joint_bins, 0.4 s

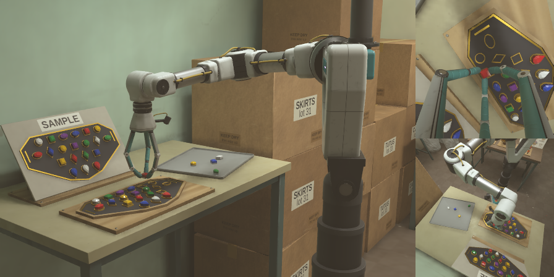R joints 82 47 -91 101 82 -84 -38, 598 -239 55, 0 0 -100, -3 100 0, 19, tips 0 -17 199, 13 8 199, -13 8 199. Torso joints 386. Base. Camera 156 1377 569, 14 -96 -23, -99 -15 0

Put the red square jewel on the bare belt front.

125 126 128 126 126 131 124 6 128 128 128 128 128 128 128 128 128 128 128 128 128
